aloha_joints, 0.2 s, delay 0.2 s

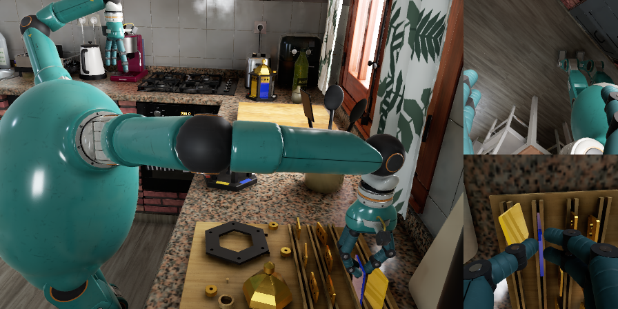R joints 94 112 -96 75 -70 80 17, 343 -676 100, 2 -2 -100, -80 60 -2, 4, tips 0 -11 144, 12 11 145, -12 10 145. L joints 41 122 11 113 -43 110 -50, 261 354 327, 0 0 -100, 0 -100 0, 126, tips 0 75 145, 12 -74 147, -12 -74 147. Torso joints 466. Base. Camera -215 -996 580, 54 74 -40, 81 -58 3
[0.716, 2.127, 0.194, 1.978, -0.756, 1.916, -0.878, 1.00, 0.000, 0.075, 0.145, 0.012, -0.074, 0.147, -0.012, -0.074, 0.147, 1.646, 1.947, -1.684, 1.305, -1.223, 1.405, 0.299, 0.03, 0.000, -0.011, 0.144, 0.012, 0.011, 0.145, -0.012, 0.010, 0.145, 0.466, 0.000, 0.000, 0.000]

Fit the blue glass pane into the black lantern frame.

[0.716, 2.127, 0.194, 1.978, -0.756, 1.915, -0.878, 1.00, 0.000, 0.075, 0.145, 0.012, -0.074, 0.147, -0.012, -0.074, 0.147, 1.646, 1.947, -1.684, 1.305, -1.223, 1.405, 0.299, 0.00, 0.000, -0.002, 0.139, 0.012, 0.004, 0.143, -0.012, 0.002, 0.142, 0.466, 0.000, 0.000, 0.000]
